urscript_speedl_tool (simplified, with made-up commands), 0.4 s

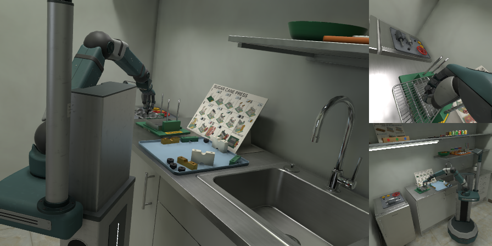R -149 342 1526, 2 99 15, 36 -15 92, 8, tips 15 34 124, 21 57 125, 3 58 125. Base. Camera 1371, 3 25 97, 99 -12 0

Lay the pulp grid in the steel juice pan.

speedl(in_tool([-0.080, 0.139, 0.032, 0.03, -0.08, 0.02]), a=5)
rq_move(255)
set_thumb([0.000, 0.000, 0.000])
set_index([0.000, 0.000, 0.000])
set_middle([0.000, 0.000, 0.000])
set_base([0.000, 0.000, 0.000])
